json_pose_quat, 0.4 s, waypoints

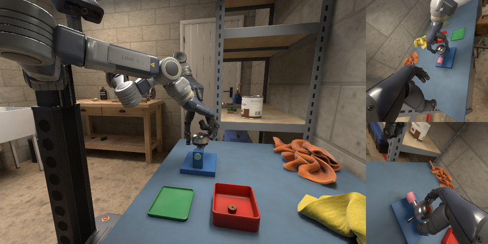R 583 -143 108, 0 0 -100, 87 50 -1, 63, tips 15 8 125, 23 86 126, 7 86 126, -10 40 66, -21 39 60. L 521 79 183, 0 1 -100, -71 70 0, 55, tips 15 -12 124, 24 -82 125, 6 -82 126, -10 -40 66, -21 -39 59. Base. Camera 637 -707 279, -19 96 -21, 98 19 -1
{"right": {"position": [0.583, -0.143, 0.108], "rotation": [0.001, -0.502, -0.865, 0.003], "gripper": 0.063, "thumb": [0.015, 0.008, 0.125], "index": [0.023, 0.086, 0.126], "middle": [0.007, 0.086, 0.126], "ring": [-0.010, 0.040, 0.066], "little": [-0.021, 0.039, 0.060]}, "left": {"position": [0.521, 0.079, 0.183], "rotation": [0.002, -0.386, 0.922, 0.002], "gripper": 0.055, "thumb": [0.015, -0.012, 0.124], "index": [0.024, -0.082, 0.125], "middle": [0.006, -0.082, 0.126], "ring": [-0.010, -0.040, 0.066], "little": [-0.021, -0.039, 0.059]}, "base": [0.000, 0.000, 0.000]}

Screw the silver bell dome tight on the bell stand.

{"right": {"position": [0.585, -0.144, 0.108], "rotation": [-0.001, -0.219, -0.976, 0.003]}}
